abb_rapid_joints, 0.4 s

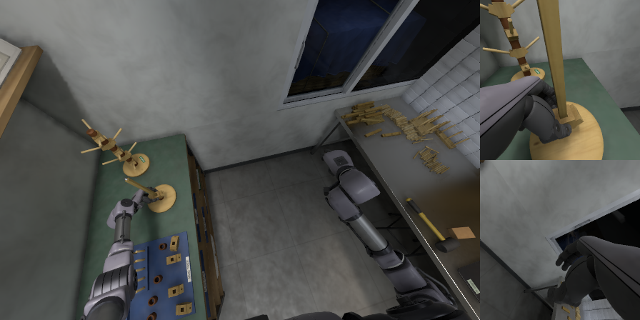R joints -20 40 130 0 -65 20, 418 -435 370, 19 -39 -90, 98 6 18, 43, tips 15 18 124, 23 76 125, 5 76 125, -11 40 66, -27 38 59. L joints 19 22 47 63 -37 -17, 538 407 84, 11 -47 -88, -97 -26 1, 30, tips 16 -24 125, 22 -68 126, 5 -68 125, -12 -43 56, -28 -40 51. Torso joints 742. Base. Camera 221 -13 985, 43 -9 -90, -21 -98 0
T_ROB_R: MoveAbsJ [-19.9,40.2,130.0,0.2,-65.1,20.2], vmax, fine, tool0;
T_ROB_R: g_MoveTo 43.3;
T_ROB_R: Set_thumb [15.0,17.6,124.1];
T_ROB_R: Set_index [23.1,76.2,125.2];
T_ROB_R: Set_middle [5.0,75.5,125.1];
T_ROB_R: Set_ring [-11.3,39.7,65.6];
T_ROB_R: Set_little [-27.1,37.9,59.2];
T_ROB_L: MoveAbsJ [19.3,22.2,46.9,63.3,-36.9,-17.3], vmax, fine, tool0;
T_ROB_L: g_MoveTo 29.5;
T_ROB_L: Set_thumb [15.7,-23.6,124.6];
T_ROB_L: Set_index [22.3,-67.9,125.9];
T_ROB_L: Set_middle [5.0,-68.4,125.5];
T_ROB_L: Set_ring [-11.8,-43.0,55.7];
T_ROB_L: Set_little [-27.8,-40.2,51.0];
Set_torso [742.4];
Set_base [0.0,0.0,0.0];

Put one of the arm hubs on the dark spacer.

T_ROB_R: MoveAbsJ [-19.9,40.3,130.0,0.3,-65.1,20.2], vmax, fine, tool0;
T_ROB_R: Set_thumb [14.9,17.7,124.1];
T_ROB_R: Set_index [23.4,75.8,124.9];
T_ROB_R: Set_ring [-11.5,40.5,64.9];
T_ROB_R: Set_little [-27.4,37.8,59.3];
T_ROB_L: MoveAbsJ [19.3,22.2,46.9,63.0,-36.9,-17.1], vmax, fine, tool0;
T_ROB_L: g_MoveTo 32.9;
T_ROB_L: Set_thumb [15.6,-21.1,124.6];
T_ROB_L: Set_index [22.4,-70.0,125.9];
T_ROB_L: Set_middle [5.0,-70.5,125.6];
T_ROB_L: Set_ring [-11.7,-43.0,55.7];
T_ROB_L: Set_little [-27.6,-40.3,51.0];
